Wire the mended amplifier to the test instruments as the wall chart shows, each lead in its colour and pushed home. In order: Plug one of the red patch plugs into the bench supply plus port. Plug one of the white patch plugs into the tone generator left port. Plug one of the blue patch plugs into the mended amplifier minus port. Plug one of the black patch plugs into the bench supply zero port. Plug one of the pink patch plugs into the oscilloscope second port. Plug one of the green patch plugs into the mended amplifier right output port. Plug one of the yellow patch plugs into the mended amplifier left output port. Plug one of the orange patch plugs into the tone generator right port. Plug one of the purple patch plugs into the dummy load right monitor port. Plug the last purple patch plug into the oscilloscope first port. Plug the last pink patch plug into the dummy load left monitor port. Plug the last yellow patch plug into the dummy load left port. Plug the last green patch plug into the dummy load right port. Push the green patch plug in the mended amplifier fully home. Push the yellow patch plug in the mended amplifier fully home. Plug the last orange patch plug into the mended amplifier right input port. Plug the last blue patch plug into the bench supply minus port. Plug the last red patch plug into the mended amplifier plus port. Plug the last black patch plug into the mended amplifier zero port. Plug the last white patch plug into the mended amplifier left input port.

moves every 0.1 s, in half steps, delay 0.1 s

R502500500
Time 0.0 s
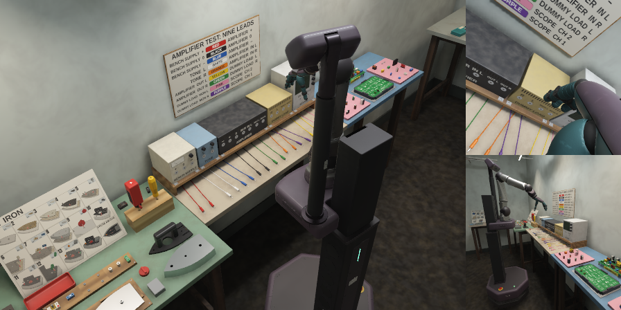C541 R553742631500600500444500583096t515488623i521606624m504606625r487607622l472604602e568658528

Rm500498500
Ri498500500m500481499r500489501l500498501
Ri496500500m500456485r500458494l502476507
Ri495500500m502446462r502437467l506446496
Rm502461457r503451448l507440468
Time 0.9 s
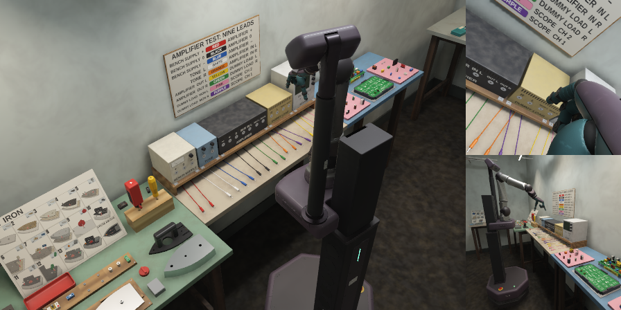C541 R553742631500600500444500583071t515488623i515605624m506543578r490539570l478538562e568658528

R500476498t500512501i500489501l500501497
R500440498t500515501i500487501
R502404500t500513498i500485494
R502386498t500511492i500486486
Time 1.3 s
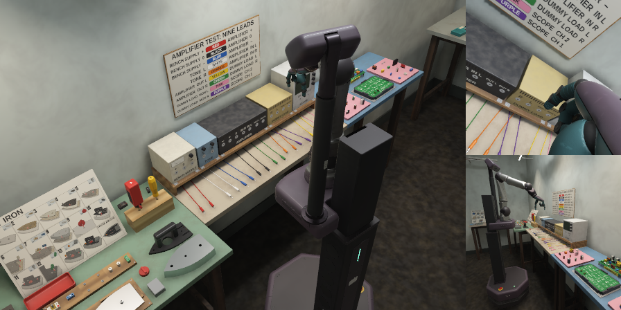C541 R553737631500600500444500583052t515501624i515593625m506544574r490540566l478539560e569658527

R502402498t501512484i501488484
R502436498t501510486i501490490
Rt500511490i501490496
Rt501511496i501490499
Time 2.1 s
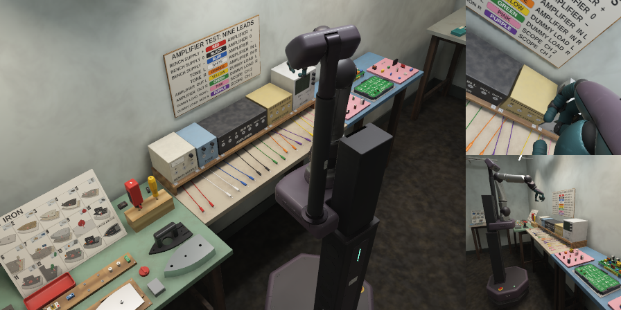C541 R553722631500600500444500583010t517529607i518565608m506544574r490540566l478539559e569658523

R502508500t499499498i501492497m500500499r500500498l501500499e500508500
R502520500t500501500i500499500m500500501r499500500l501500500e500520500
R502536500t500503499i500497499m501500500r499500500e500536500
R502550500t501509497i501493497m500500497r500501498l500500498e500548500
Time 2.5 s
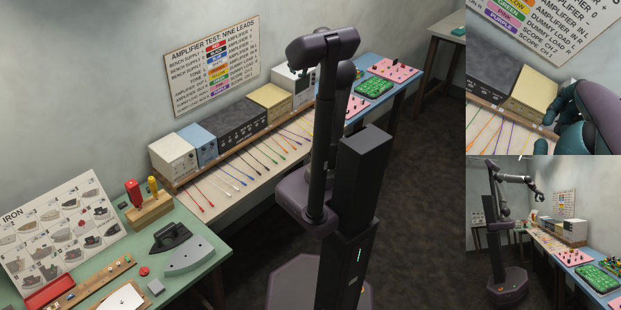C541 R553724631500600500444500583008t517529606i518562607m506543574r490540565l479539559e569659523

R502562500t501501500i500502500m500501500r501500500l500500501e500554500
R500566498m500500501l500500501e500556500
R500564498t500496502m500500502r500500502e500556500
R500560500e500556500
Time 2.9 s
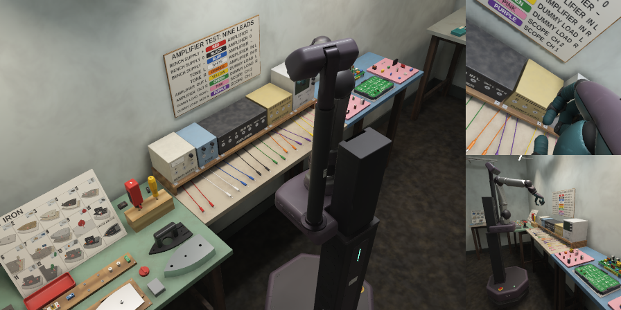C541 R553733631500600500444500583006t518531606i518563607m507544574r490540565l479539560e569667523

R502556500e500556500
R502554500e500556500
R502554500e500556500
R502554500e500556500
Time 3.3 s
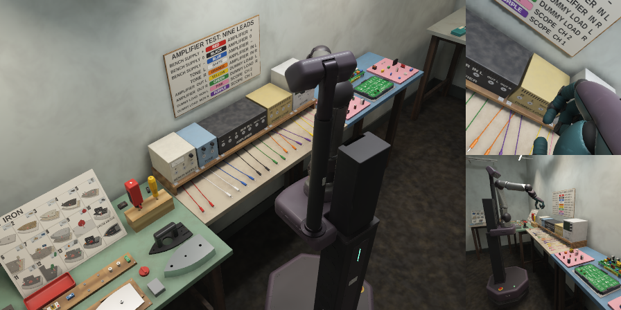C541 R553744631500600500444500583008t518530606i518564607m506544574r490540566l479539560e569678523

R502556500e500556500
R500554500e500556500
R500556500e500556500
R500554498e500556500
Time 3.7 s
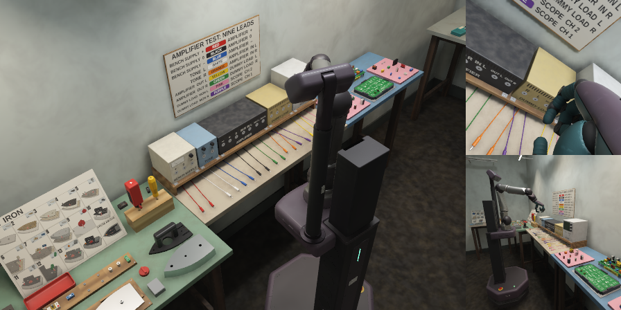C541 R553751631500600500444500583008t518530606i518564607m506544574r490540566l479539560e569684523

R502556498e500556500
R502554498e500556498
R502546500e500556498
R502532500e500548498
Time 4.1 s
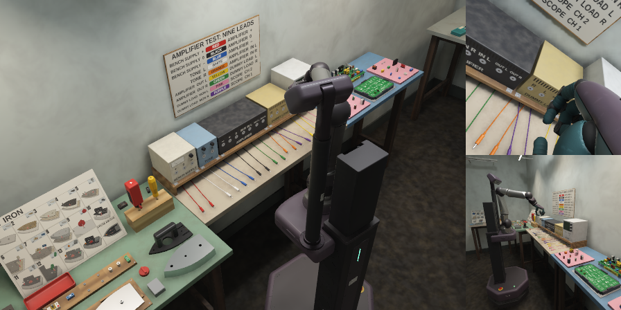C541 R553760631500600500444500583008t518530606i518564607m506544574r490540566l479539560e569693523

R502518500
hold
hold
hold
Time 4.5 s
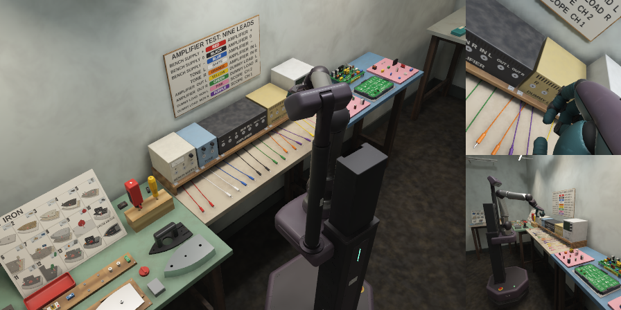C541 R553763631500600500444500583008t518530606i518564607m506544574r490540566l479539560e569699523

hold
B497503502
R500500500 B490511505
B480522510
B471532514
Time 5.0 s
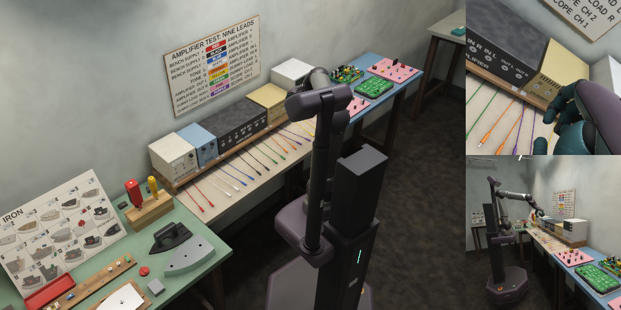C541 R552763628500600499443500582008t518530606i518564607m506544574r490540566l479539560e569699521

B463539518
B459544520
B457546521
B458545521
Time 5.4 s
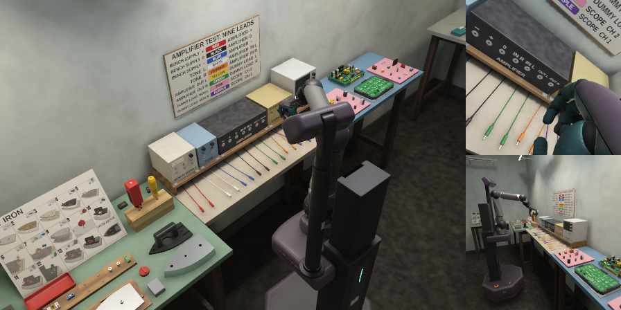C541 R540763603500600500439500579008t518530606i518564607m506544574r490540566l479539560e564699499

B460542519
B465537517
B473530514
B482520510
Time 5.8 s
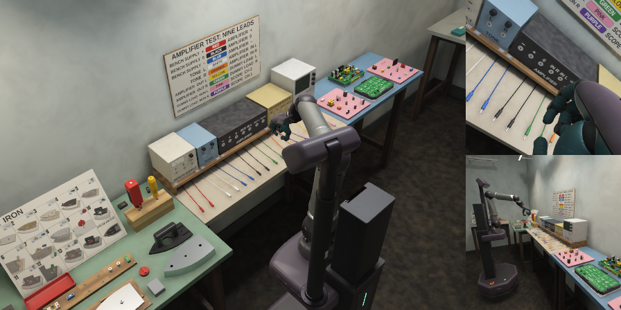C541 R530763575500600500434500575008t518530606i518564607m506544574r490540566l479539560e559699470

B491510505
hold
hold
hold
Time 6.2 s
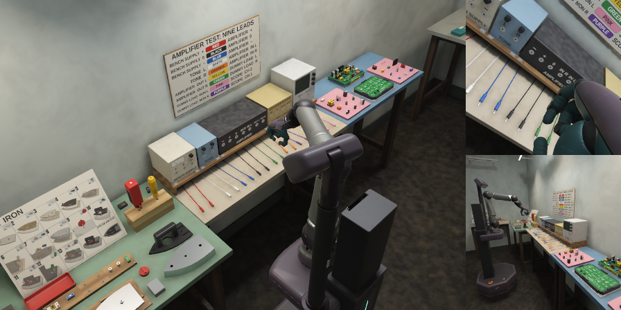C541 R529763572500600500434500575008t518530606i518564607m506544574r490540566l479539560e559699467

hold
hold
hold
R475510493496486501500
R450520486492470501500
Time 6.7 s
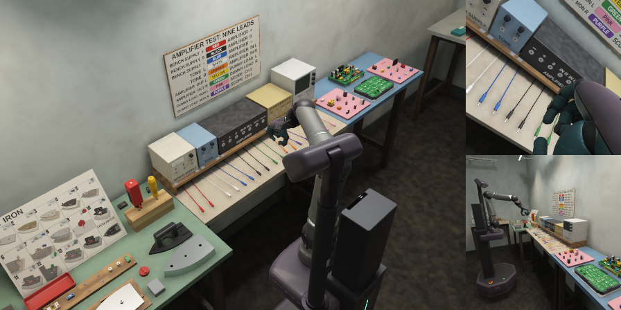C541 R529763572500600500434500575008t518530606i518564607m506544574r490540566l479539560e559699467

R429530481488458502500
R421534478488454500500
R419534478488452502500
R416534477486452502500
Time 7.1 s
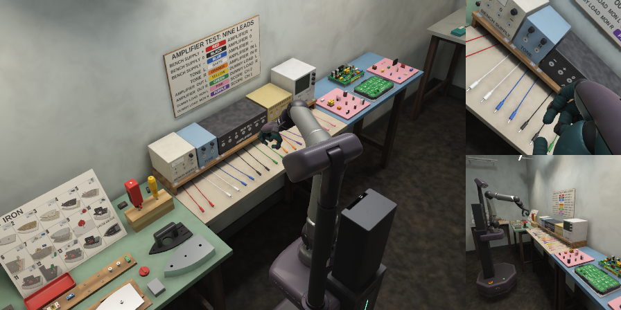C541 R520767569501600495421504562008t518530606i518564607m506544574r490540566l479539560e557699472

R418534476486452502500
R416534477486450502500
R416534477486450502500
R416534477486450502500
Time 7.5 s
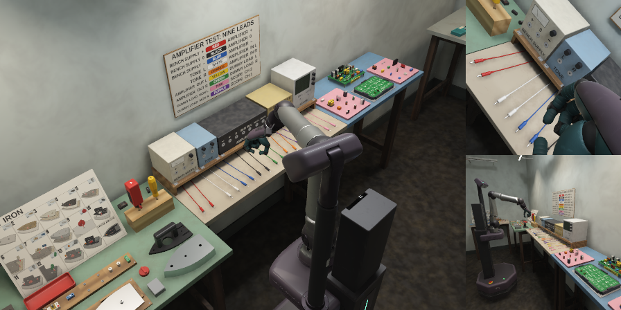C541 R506772565502599488408507539008t518530606i518564607m506544574r490540566l479539560e553699481

R416534477486452502500
R416534477486452502500
R416534477486452502500
R416534475486452502500
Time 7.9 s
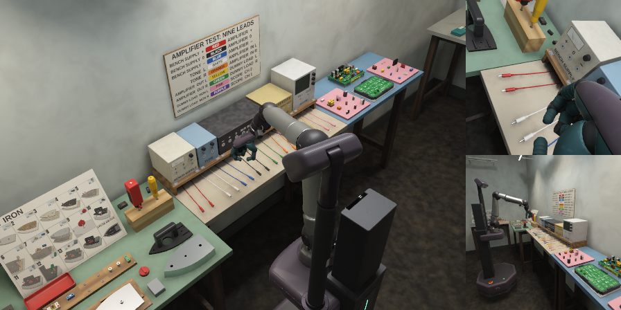C541 R493778562506598482401509512008t518530606i518564607m506544574r490540566l479539560e548701492

R416534475488452502500
R416534475488452502500
R416536475486452502500
R418536476486452502500
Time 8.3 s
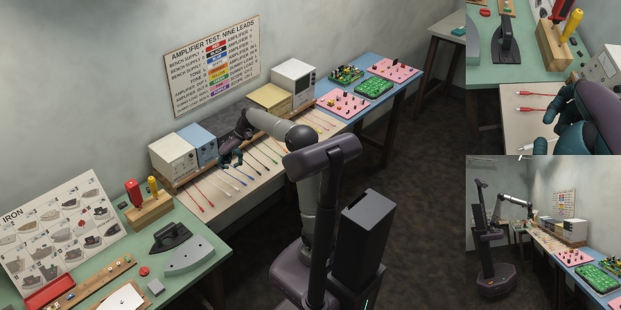C541 R480783558511597477401508486008t518530606i518564607m506544574r490540566l479539560e541705503

R418538476486454502500
R423544480488456502500
R429556485490462501500
R439572494492468501500
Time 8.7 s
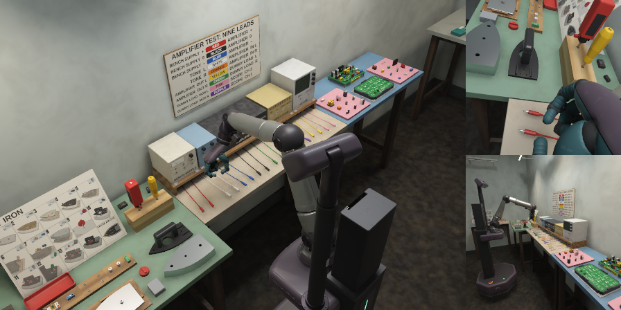C541 R467789554517595474408506460008t518530606i518564607m506544574r490540566l479539560e532712514

R450592504494478501500
R461610513
R470624520
R477626523
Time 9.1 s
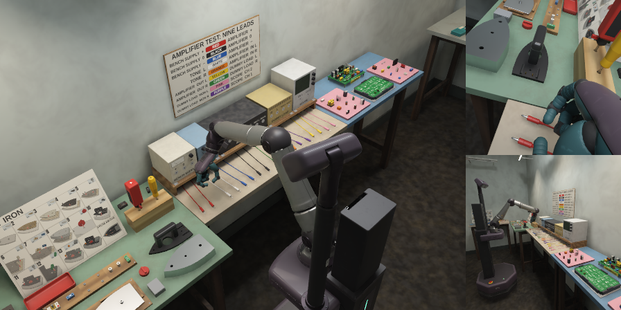C541 R458802554521594473415504447008t518530606i518564607m506544574r490540566l479539560e523722524

R484594518
hold
hold
hold
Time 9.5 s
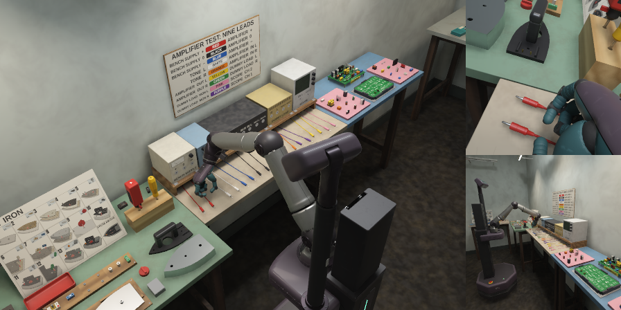C541 R455818557521594473415504447008t518530606i518564607m506544574r490540566l479539560e518731530

hold
R502500500
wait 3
R504498499
hold
hold
R510502485
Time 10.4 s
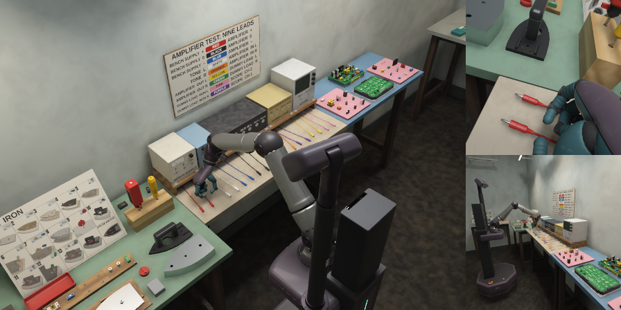C541 R455819557521594473415504447008t518530606i518564607m506544574r490540566l479539560e518731530

R518506467502498500500
R524510454e507470473
R528512450504498499500
R528514448504498499500
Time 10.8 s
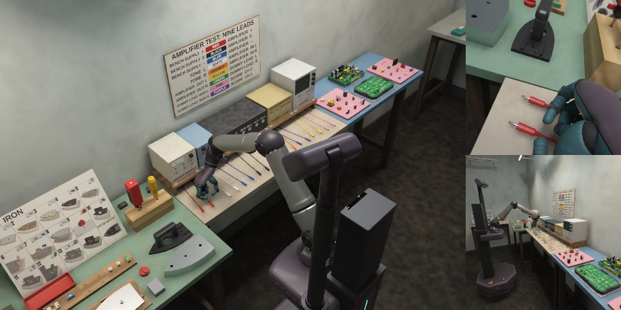C541 R457820554521594474416504447008t518530606i518564607m506544574r490540566l479539560e520728529

R529514448504498499500
R528514450504498499500
R526514452504498499500
R523514459
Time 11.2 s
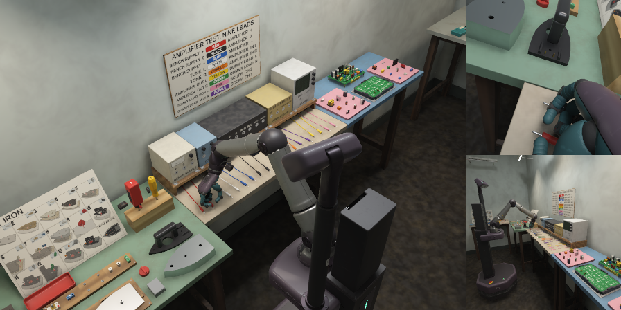C541 R461822546522595476416506446008t518530606i518564607m506544574r490540566l479539560e521723524

R520516467
R513518478502500500500
R508520487
R505520493
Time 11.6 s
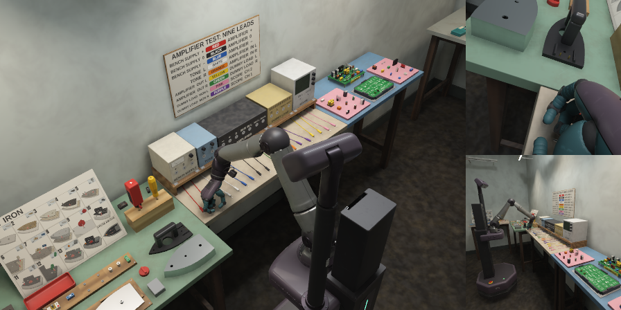C541 R464825540522595477416506445008t518530606i518564607m506544574r490540566l479539560e523721522

R503520496
R504516498
hold
Ri499501502
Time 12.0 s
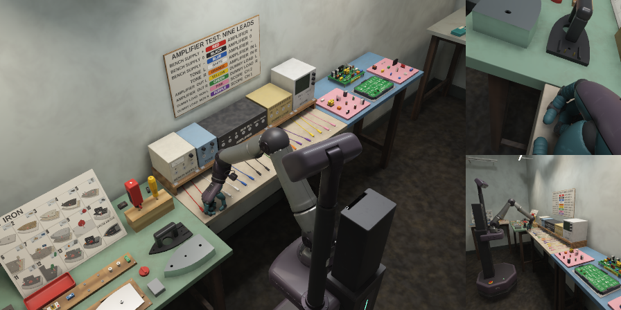C541 R464828540522595478416506445008t518530606i518563606m506544574r490540566l479539560e522721522

hold
Rt500502500i500501502r500500499
Rt500505499i500498501m500500498r500500497l500500498
R504504499t500506498i500497500m500500497l501500497
R502490502m500500497r500500497
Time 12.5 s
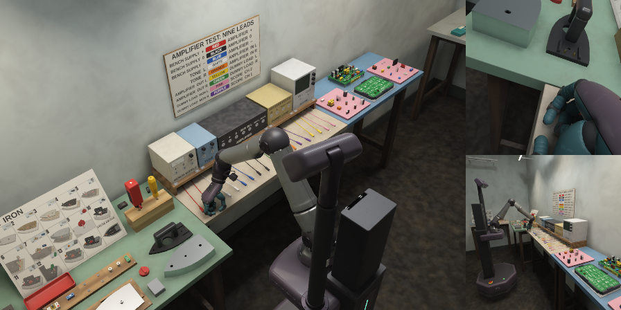C541 R464828539522595478416506445004t518533606i518562606m506544573r490540564l478539558e522721522

R501474508t499496501i499502503m500500502r500500502l500500502
R491468521498500500500t500495502i499504503m500500502r500500502l500500502
R480470535496500501500m500500502r500500502
R472482548494500501500i500501500m500500501r500500501l500500501
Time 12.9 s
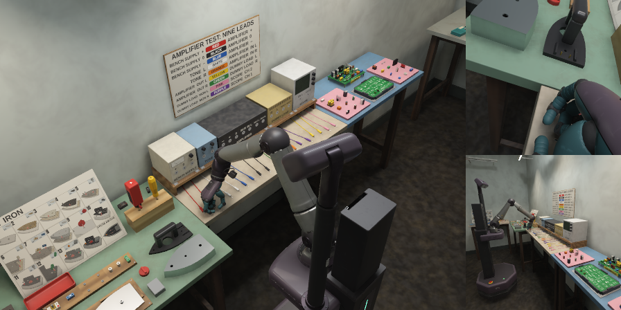C541 R463825541522595477416506445007t518531606i518563608m507543573r490540565l479539559e523721522

R469492553492500501500
R474502546
R480512535
R488518520
